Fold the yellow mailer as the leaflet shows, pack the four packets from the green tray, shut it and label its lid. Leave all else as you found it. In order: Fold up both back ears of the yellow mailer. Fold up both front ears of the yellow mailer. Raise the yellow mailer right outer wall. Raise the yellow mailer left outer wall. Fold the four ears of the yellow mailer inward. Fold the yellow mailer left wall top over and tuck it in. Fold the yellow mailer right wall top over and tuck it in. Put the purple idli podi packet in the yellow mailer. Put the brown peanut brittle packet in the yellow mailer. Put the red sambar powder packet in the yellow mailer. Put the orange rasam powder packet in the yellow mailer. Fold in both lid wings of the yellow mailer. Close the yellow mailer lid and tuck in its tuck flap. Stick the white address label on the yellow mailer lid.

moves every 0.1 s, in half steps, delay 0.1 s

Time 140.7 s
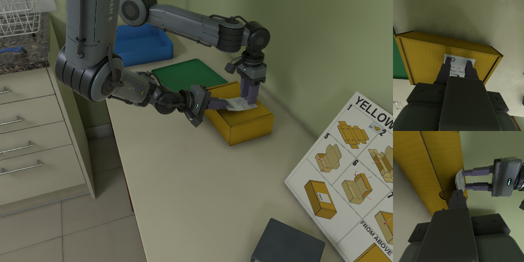C539 R523642462586534537531406513000e450567381 L542645470500600500540500408036e457571486

L500512502
hold
hold
R498500500500498500510
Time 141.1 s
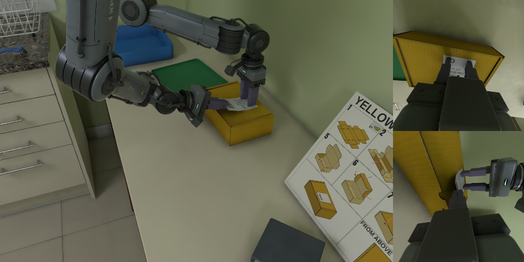C539 R523642462586534537531406513000e450567381 L542645470500600500539500408036e457571486

R498500500500498500509
hold
hold
R492498494
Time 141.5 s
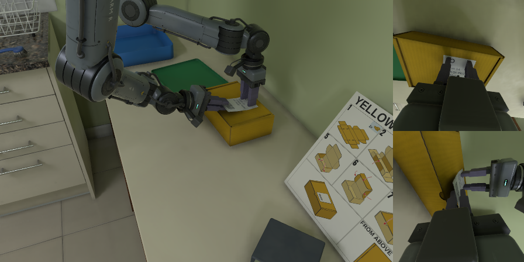C539 R522642462586534538531406513009e450567381 L542645470501600500540500408036e457571486

R476494487
R457488479
R447480475
R463472457500500500531 L498502500
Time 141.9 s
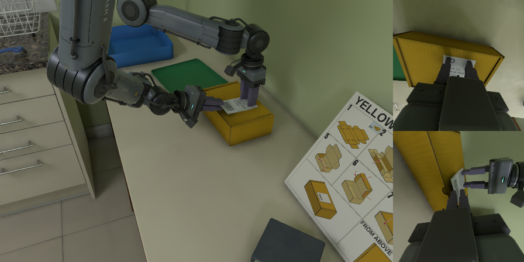C539 R516640459586534538531406514009e445565376 L542645470501600500540500408036e457571486

R494466426 L494488498
R517460404 L478480491
R525458399e505486390 L451486479
R523460401e509480396 L447502477
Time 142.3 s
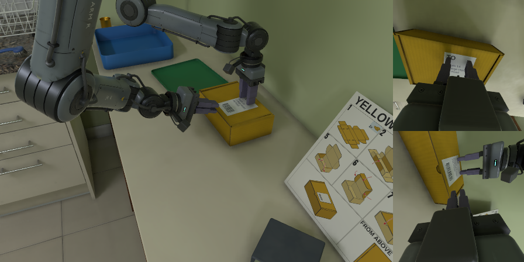C539 R515632442586534538532406514021e442563353 L539643469501600500540500408036e452571489

R523460399e509472400 L470514489
R522466413e508472418 L494518496
R516476442 L500518498
R507488472 L496506500
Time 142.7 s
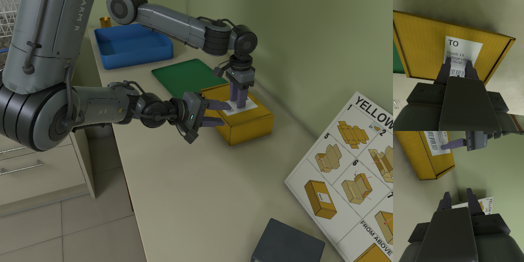C539 R520624422586534538532406514040e444557335 L533645466500600500540500408036e450571488

R502496490 L494486500
L478478493
L455486481
L451504479
